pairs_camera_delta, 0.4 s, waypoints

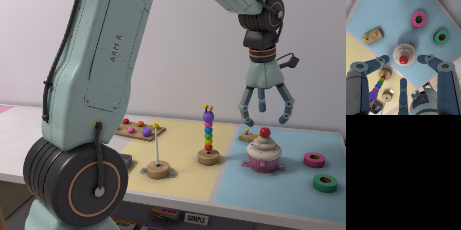R 229 1 855, 15 87 46, -9 47 -88, 70, tips 0 -43 147, 37 21 146, -37 21 147. Base. Camera 475, -4 -93 -37

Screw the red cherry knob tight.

position x=-21 y=-36 z=-34 rotation rx=+14.0 ry=+5.7 rz=-15.6 grip=+1 thumb thumb_x=+0 thumb_y=-1 thumb_z=+0 index index_x=+0 index_y=+0 index_z=+0 middle middle_x=+0 middle_y=+0 middle_z=+0
